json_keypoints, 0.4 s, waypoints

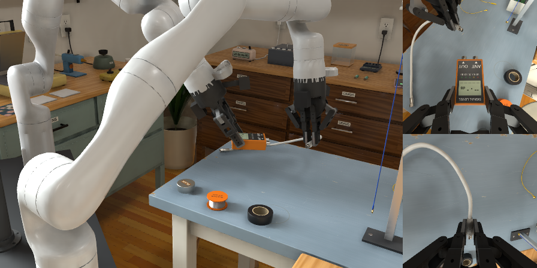R 679 -133 119, 5 -16 -99, 46 -87 17, 11. L 490 -89 134, 49 -26 -83, -46 -89 0, 49. Camera 24 -908 514, 38 84 -38, 91 -41 1
{"right": {"points": [672.5, -113.8, 237.0, 671.5, -119.9, 116.1, 685.9, -147.1, 121.4]}, "left": {"points": [431.1, -57.7, 233.9, 474.1, -119.5, 134.2, 506.1, -58.4, 134.0]}}

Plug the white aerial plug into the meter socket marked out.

{"right": {"points": [640.1, -107.6, 249.7, 636.2, -123.3, 130.4, 636.3, -143.2, 134.7]}, "left": {"points": [435.9, -56.1, 234.3, 481.1, -113.9, 134.8, 508.7, -61.1, 134.5]}}
